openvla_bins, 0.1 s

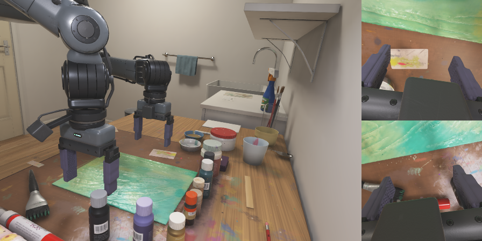R -188 124 457, -8 96 28, 93 18 -32, 94. L -90 58 706, -9 95 29, -93 -18 32, 94. Base. Camera 332, 8 -95 -29

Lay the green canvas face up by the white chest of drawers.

127 135 130 128 128 128 255 127 135 130 128 128 128 255 128 128 128
